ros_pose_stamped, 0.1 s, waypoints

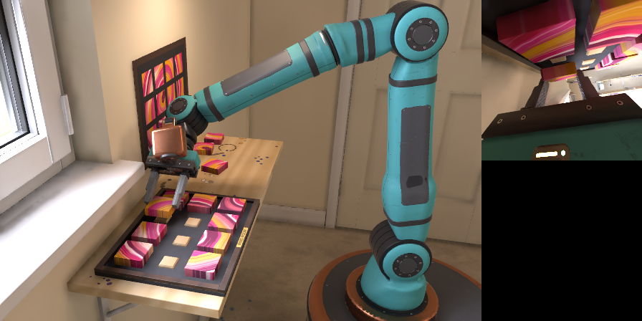R 675 178 895, 18 79 -59, -98 22 0, 54. Camera 495 991 1372, 1 -91 -42, -100 -1 0
pose: {position: {x: 0.6749, y: 0.1781, z: 0.8948}, orientation: {x: -0.558, y: 0.694, z: 0.283, w: 0.355}}
gripper: {position: 0.0539}

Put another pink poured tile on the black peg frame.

pose: {position: {x: 0.6750, y: 0.1782, z: 0.8776}, orientation: {x: -0.556, y: 0.697, z: 0.282, w: 0.354}}
gripper: {position: 0.0440}
